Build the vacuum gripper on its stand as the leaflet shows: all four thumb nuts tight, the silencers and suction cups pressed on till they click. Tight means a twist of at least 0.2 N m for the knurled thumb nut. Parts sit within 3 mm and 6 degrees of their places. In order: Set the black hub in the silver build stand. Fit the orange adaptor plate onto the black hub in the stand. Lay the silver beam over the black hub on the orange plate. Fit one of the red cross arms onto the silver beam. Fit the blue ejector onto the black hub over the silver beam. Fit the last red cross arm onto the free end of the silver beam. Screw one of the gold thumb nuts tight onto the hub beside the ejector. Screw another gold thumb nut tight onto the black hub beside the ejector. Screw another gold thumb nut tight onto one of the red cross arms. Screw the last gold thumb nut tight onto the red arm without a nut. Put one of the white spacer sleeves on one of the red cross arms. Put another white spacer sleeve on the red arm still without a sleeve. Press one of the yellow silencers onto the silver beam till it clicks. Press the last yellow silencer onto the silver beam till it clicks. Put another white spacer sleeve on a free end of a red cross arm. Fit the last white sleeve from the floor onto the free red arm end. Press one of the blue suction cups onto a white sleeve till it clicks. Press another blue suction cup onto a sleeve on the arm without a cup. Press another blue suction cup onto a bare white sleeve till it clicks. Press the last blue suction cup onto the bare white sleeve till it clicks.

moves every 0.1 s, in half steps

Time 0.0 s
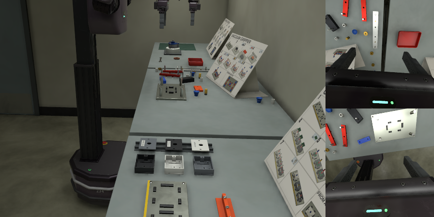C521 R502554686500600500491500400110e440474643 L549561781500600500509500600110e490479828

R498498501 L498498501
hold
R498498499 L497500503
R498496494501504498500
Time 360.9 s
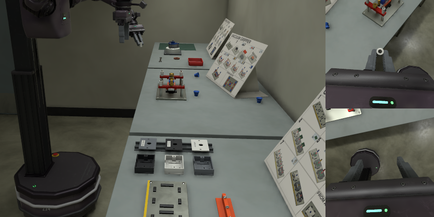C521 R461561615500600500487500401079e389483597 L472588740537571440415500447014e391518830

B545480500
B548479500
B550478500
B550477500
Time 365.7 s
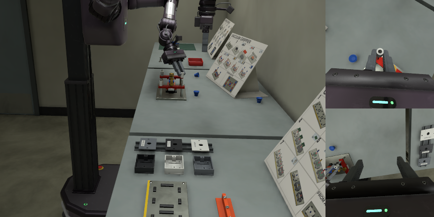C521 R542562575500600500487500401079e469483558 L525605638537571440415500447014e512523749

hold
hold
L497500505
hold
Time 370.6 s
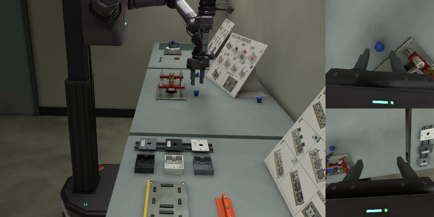C521 R542562575500600500487500401079e469483558 L546619649500600500418500443046e515519711

L497520503
L497538503500500500497
L497544503
L498542502500500500496
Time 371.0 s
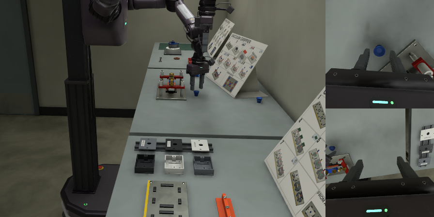C521 R542562575500600500487500401079e469483558 L545628649499600500418500443046e515523709

L498538502
L498530502500500498497
L497516503
L497504503
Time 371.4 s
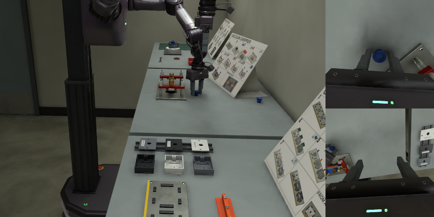C521 R542562575500600500487500401079e469483558 L545633649500600500418500443039e515527708

hold
L498498502500500500497
L498498502500500500496
hold
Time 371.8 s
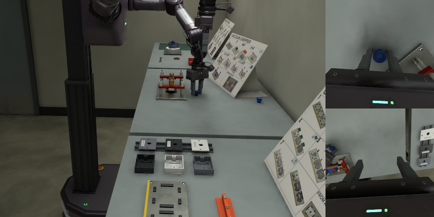C521 R542562575500600500487500401079e469483558 L546633649500600500418500443035e515527708

L497498503500500500497
hold
L498498502500500500497
hold
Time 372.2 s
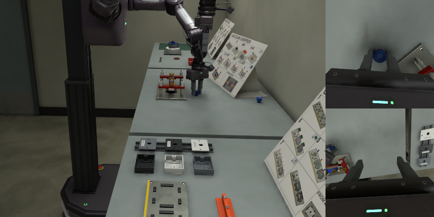C521 R542562575500600500487500401079e469483558 L546633650500600500418500443030e515527708

L497500503500500500497
hold
hold
hold
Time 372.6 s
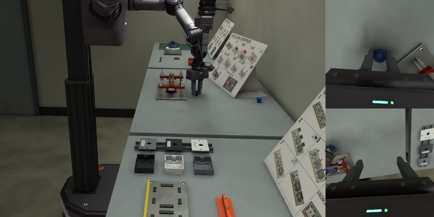C521 R542562575500600500487500401079e469483558 L545633650500600500418500443027e515527708

L496500501498500500497
L498500500498500500496
L498500500500500500508
hold
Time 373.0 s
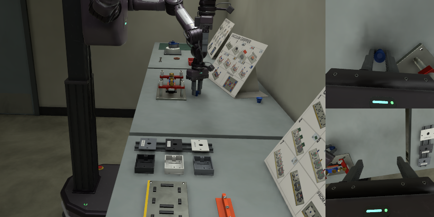C521 R542561575500600500487500401079e469483558 L545633649500600500418500443025e515527708

L497500503500500500508
hold
hold
L498498502
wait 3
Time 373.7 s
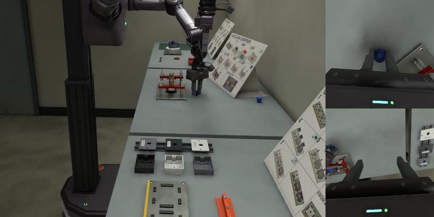C521 R542562575500600500487500401079e469483558 L545633649500600500418500443024e515528708

L497476503
L497454503e503468505
L498444502
L497446503
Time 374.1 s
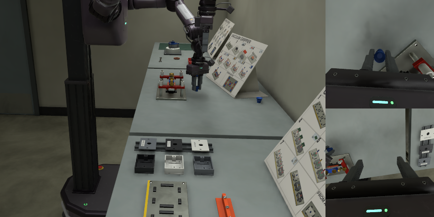C521 R542561575500600500487500401079e469482558 L545625650500600500418500443024e515522710

L490456508
L481466516500498500500
L463468528
L446466544500498500500
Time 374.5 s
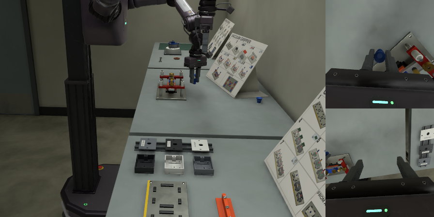C521 R542562575500600500487500401079e469482558 L541617653500600500418500443024e516516716

L434462555500496500500
L426462563500494500500
L422466566
L422472566500496502500
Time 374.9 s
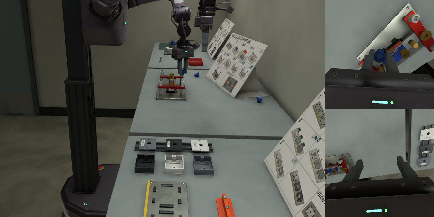C521 R542561575500600500487500401079e469482558 L526609666501600499420501440024e514511733

L420478566500496502500e482482567
L418480565
L423486560500498502500
L434494553
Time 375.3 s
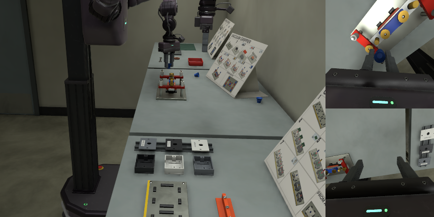C521 R542562575500600500487500401079e469483558 L509605679501600499421500438024e510508748

L451506539
L468512523
L484508512
L495504503500498500508
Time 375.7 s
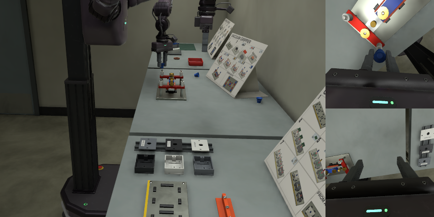C521 R542562575500600500487500401079e469483558 L501606685500600500421500438026e508509753

L498500500500498500508
L498498502500500500508
L497498503500500500508
L497500503500500500508
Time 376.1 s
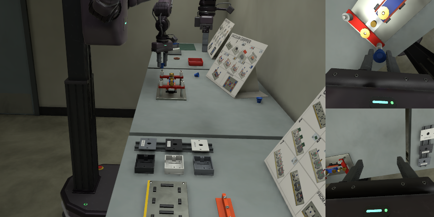C521 R542562575500600500487500401079e469483558 L501606685500600500422500437028e508509753

hold
L498500500500500500508
hold
L498498502
L498500502
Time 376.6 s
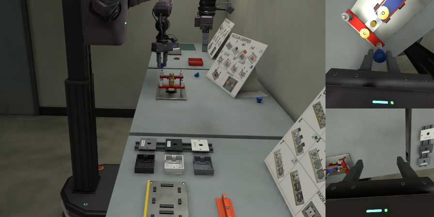C521 R542562575500600500487500401079e469483558 L501607685500600500422500438029e508509753

L500506502
L502514502
L502516502
L500512500500500498500
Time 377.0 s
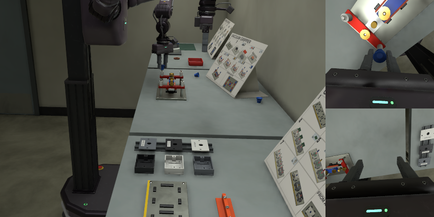C521 R542562575500600500487500401079e469483558 L502609685500600500422500438029e508511752

L498506500
hold
hold
hold
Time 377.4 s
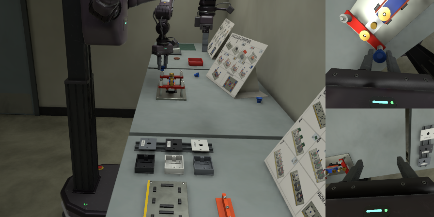C521 R542562575500600500487500401079e469483558 L502610685500600500422500438029e509511752

L498504502500500500490
L498510502
L498512502
L498512502
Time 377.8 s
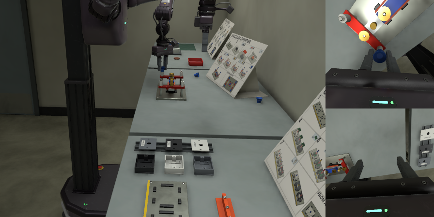C521 R542561575500600500487500401079e469482558 L502611685500600500422500438028e509512752

hold
hold
L498506502
L498502502
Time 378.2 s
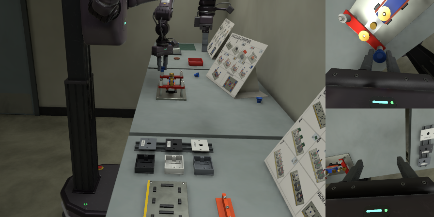C521 R542562575500600500487500401079e470483558 L502611685501600500422501438028e509512752

L498496502
L498492502
hold
hold
hold
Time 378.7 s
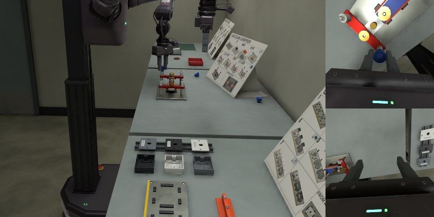C521 R542562575500600500487500401079e469483558 L502611685500600500422500438028e509512752

L498498502
L498502502500500500510
hold
hold
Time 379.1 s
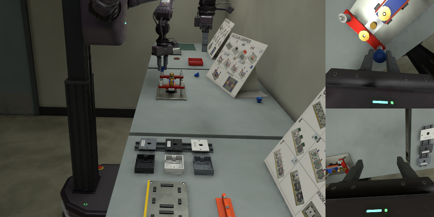C521 R542561575500600500487500401079e469483558 L502611685501600500422501438028e509512751

hold
hold
hold
L498496502
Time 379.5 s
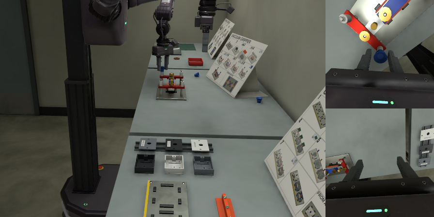C521 R542562575500600500487500401079e469483558 L502611685500600500422500438038e509512752

L497480503
L498464502e491476508
L501466506498490500500e488478511
L507476513500480500503
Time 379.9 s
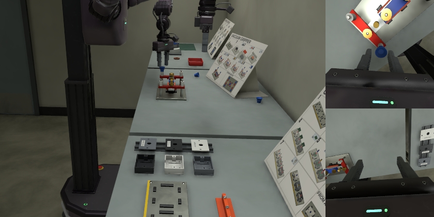C521 R542561575500600500487500401079e469483558 L503605686500600500425500434038e507508753

L519478531500470500500e480488531
L535476550500462500506e465472548
L548474570500458500500e454474561
L558472580500456500508e451490566
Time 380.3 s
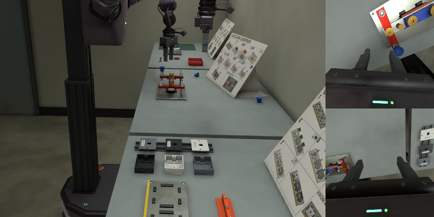C521 R542562575500600500487500401079e469483558 L512600698500600500448500415046e500504763

L561472583500456500500e452502561
L561472585500460500503e455502548
L561474585500462500500
L561474583500462500508e466498530
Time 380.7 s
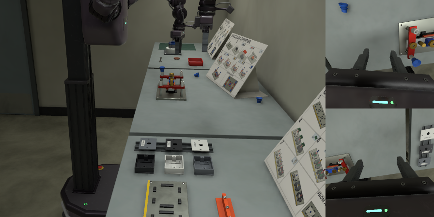C521 R542561575500600500487500401079e469483558 L526594716500600499477499403055e489504776

L561474585502458500500e474494520
L561472583502454500505e483498514
L561472583502450500500e490498508
L561472583502448500500e495484497
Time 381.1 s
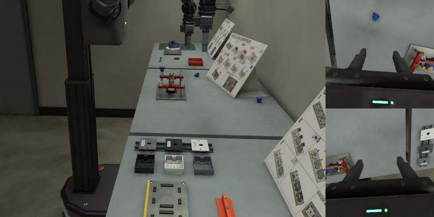C521 R542561575500600500487500401079e469482558 L540588735500600499513500401062e484503780

L559472584502448500500e500480492
L561470583500448498504e508488488
L561470583500448498500
L561472583502448500500
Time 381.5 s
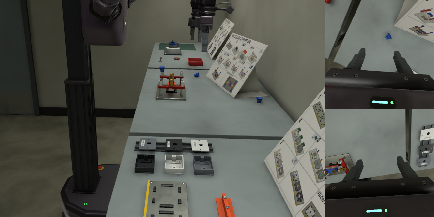C521 R542561575500600500487500401079e469483558 L554582754500600499552499414066e484501779

L560474581502448500500
L560478581502448500503
L555482576500450500500
L547486566500454500500
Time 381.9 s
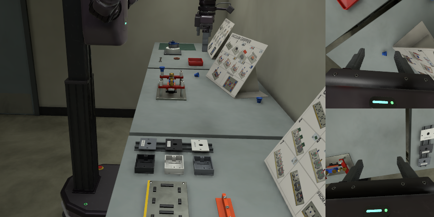C521 R542561575500600500487500401079e469483558 L567577771500600499581500441069e492501772

L535496548502464500500
L523504530502472500500
L507504515502484500500
hold
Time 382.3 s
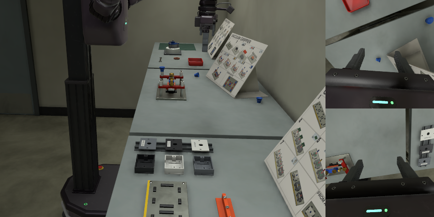C521 R542562575500600500487500401079e469483558 L572578777500600500590500456069e499503765

hold
hold
hold
L497500497
L495502495
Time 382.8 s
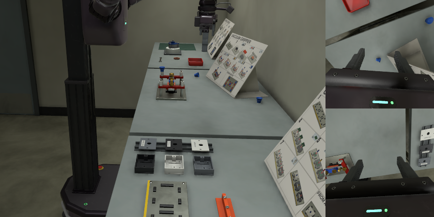C521 R542561575500600500487500401079e469483558 L572578777500600500590500456069e499503765

hold
hold
hold
hold
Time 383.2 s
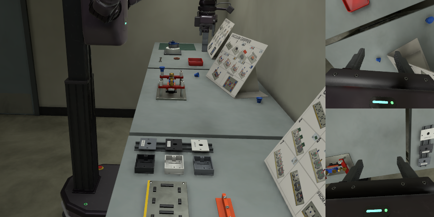C521 R542561575500600500487500401079e469483558 L572578777500600500590500455069e498503766

L497496484
L499492467
L500490445
L502492424500502498500e508482482
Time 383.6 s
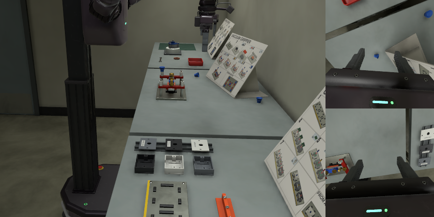C521 R542561575500600500487500401079e469483558 L573577768500600500589500455069e498502765

L503496409500504498500e513476473
L503498401500506500500
L505498399500506500500e522490459
L505498399500508500500e522488452
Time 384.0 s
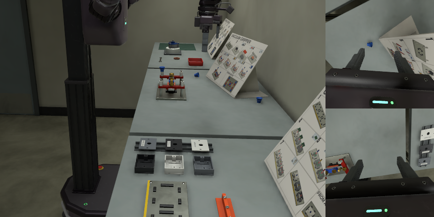C521 R542562575500600500487500401079e469483558 L574577746500600500587500451069e500498759

L503498399500510500500e524492452
L503498401498512500500e526498449
L501498410498512500500
L500500422500512500500
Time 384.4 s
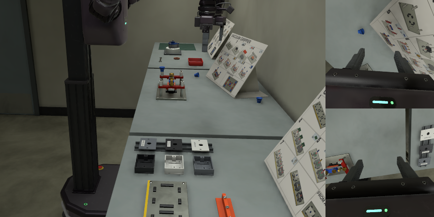C521 R542562575500600500487500401079e469483557 L576576725500600500583500444069e504496750

L500500441500512500500
L498498462500510500500
L496498482498506498500
hold
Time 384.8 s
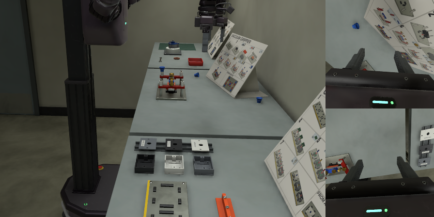C521 R542562575500600500487500401079e469483558 L576576717500600500579500439069e506496745

L497500503500500500500
hold
hold
hold
